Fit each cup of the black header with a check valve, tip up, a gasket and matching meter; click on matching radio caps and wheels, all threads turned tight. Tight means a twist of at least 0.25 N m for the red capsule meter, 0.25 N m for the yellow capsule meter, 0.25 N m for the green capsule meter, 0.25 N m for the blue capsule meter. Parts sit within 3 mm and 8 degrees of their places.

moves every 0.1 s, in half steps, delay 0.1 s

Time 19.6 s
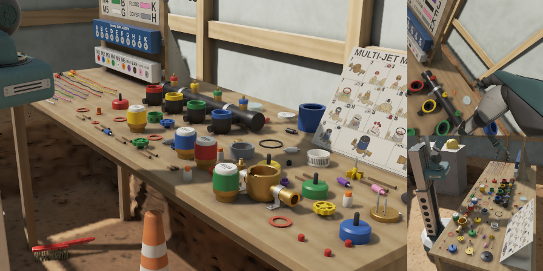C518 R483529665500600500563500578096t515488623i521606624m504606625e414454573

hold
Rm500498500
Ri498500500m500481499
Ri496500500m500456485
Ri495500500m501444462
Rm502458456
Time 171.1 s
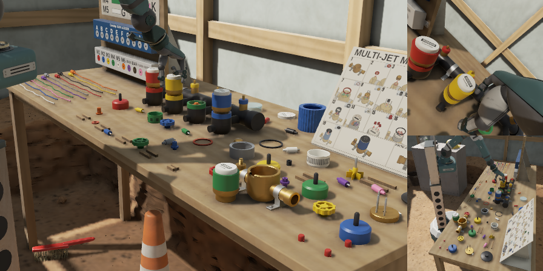C518 R478595674500600500578500562044t515505624i514585625m506543574e415472620

R510502542489476491500i502503501
R489498530488470487500i501503500
R477498529489468485500
R479500525489470485500
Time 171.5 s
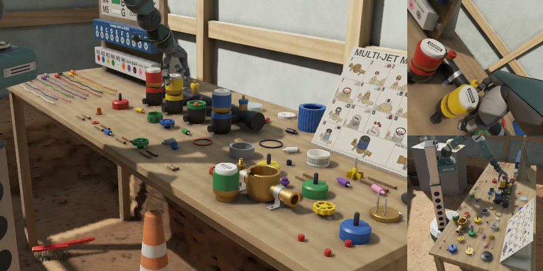C518 R479596683508600494567500575045t515505624i515588625m506543574e416476624

R483502517491474487500
R490500507494484492500
R495500504
hold
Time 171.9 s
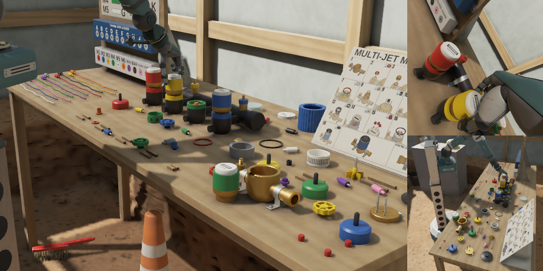C518 R477596685517598490554500584046t515505624i515588625m506543574e414476626

R500500500500500500500
R500500500t500505500i500494500
hold
Ri500494500
Rt500504500i500494500
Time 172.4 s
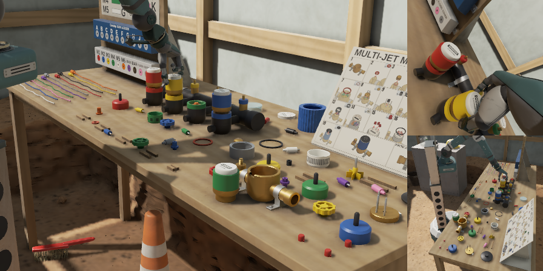C518 R477596686517598490554500584040t515508624i515584625m506543574e414476627

Rt500504500i500495500
Ri500500501
Rt500512499i501488499m500500499
Rt501525496i503474495m500500497
Rt502536491i504463489
R502500499502506503500m500500497
R502498499506512508500t502537490i505462488m500500497
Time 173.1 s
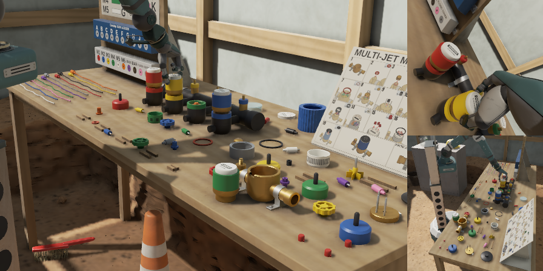C518 R477596686516598490554500584034t516513624i515579625m506544573e414476627

R503498498507516510500m500500497
R503498498507518510500t505537490m500500497
R503498498507518510500
R503498498507518510500m500500497
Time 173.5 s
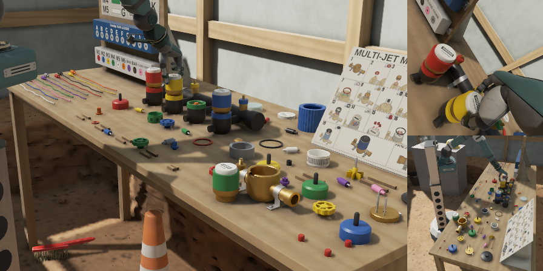C518 R476596686510599493562500578033t512513624i515579625m506544569e415476626

R505498496509518509500
R504498495509518509500t510537490i504463489m500500497
R505498494509518509500
R505500494509518509500t514537490m500501498
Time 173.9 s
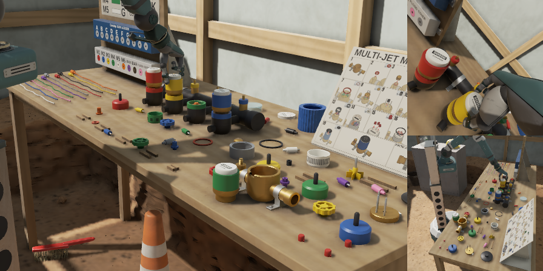C518 R476596686503600498571499570033t508513624i517578625m506544565e415476626

R504500495507514507500
R502500496504510505500t515538490i500464488m500501498
R502500496502508503500t517538490
R504500495502508503500
